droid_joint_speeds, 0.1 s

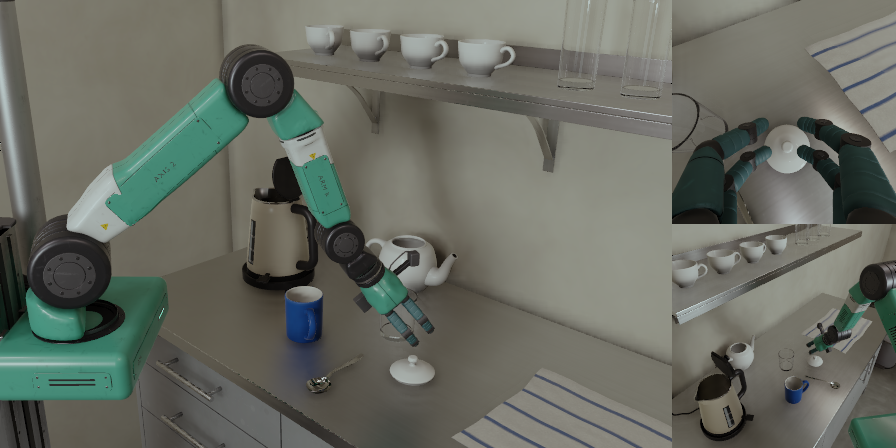R joints -17 43 117 0 -18 90, 617 168 99, 58 18 -80, 29 -96 0, 31, tips 18 -24 146, 18 23 146, -18 23 146, -18 -23 146. Torso joints 931. Camera 440 -973 736, 2 94 -35, 100 -2 1

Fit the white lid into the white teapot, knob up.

[0.02, 0.01, -0.01, -0.04, 0.00, 0.02, 0.74, 0.000, 0.000, 0.000, 0.000, 0.000, 0.000, 0.000, 0.000, 0.000, 0.000, 0.000, 0.000, 0.000]
